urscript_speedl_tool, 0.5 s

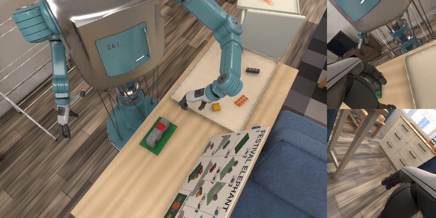R -483 963 488, 0 100 0, -17 0 -98, 96, tips 15 -12 123, 21 106 124, 4 106 125. L 104 789 480, 0 100 0, 99 0 -13, 44, tips 15 -17 124, 23 -76 125, 6 -76 126. Base. Camera 1658, -2 86 51, 100 3 0

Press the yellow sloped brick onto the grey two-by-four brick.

speedl(in_tool([0.000, 0.000, 0.000, 0.00, 0.00, 0.00]), a=5) # right
rq_move(0) # right
set_thumb([0.000, 0.000, 0.000]) # right
set_index([0.000, 0.000, 0.000]) # right
set_middle([0.000, 0.000, 0.000]) # right
speedl(in_tool([0.101, 0.191, 0.054, 0.00, -0.01, -0.66]), a=5) # left
rq_move(136) # left
set_thumb([0.000, 0.000, 0.000]) # left
set_index([0.000, 0.000, 0.000]) # left
set_middle([0.000, 0.000, 0.000]) # left
set_base([0.000, 0.000, 0.000])
